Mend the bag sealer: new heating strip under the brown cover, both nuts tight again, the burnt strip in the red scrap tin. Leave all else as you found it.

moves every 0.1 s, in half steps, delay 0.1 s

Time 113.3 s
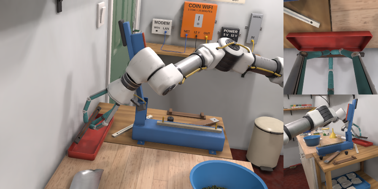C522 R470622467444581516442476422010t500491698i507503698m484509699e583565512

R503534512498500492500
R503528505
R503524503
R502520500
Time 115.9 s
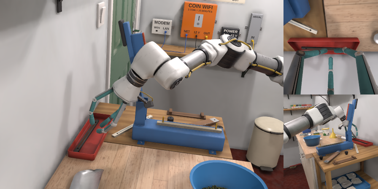C522 R480618457449586510445477420025t500481699i516509699m483510700e585560513

R623470430497468486500e511446547
R637468462503458487500
R642466510508450490500
R638468548513444493500
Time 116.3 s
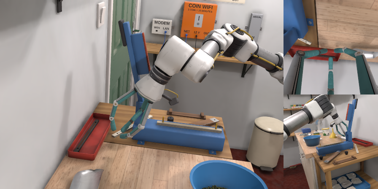C522 R501613448454589501462481410025t500481699i517509699m483510700e587551524

R635468576515442494500e526452654
R631468589516442496500e536458656
R629468595518442496500e543466650
R625470598518440498500e546480647
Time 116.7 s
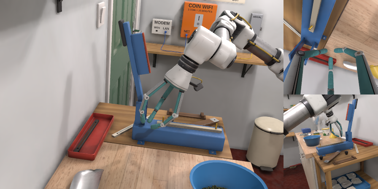C522 R522609460456589494492489401025t500481699i517509699m483510700e592543549

R609472608520438499500e552490644
R591478617523436503500e555502639
R554486625528436504500e555512629
R522494628530436503500e549524616
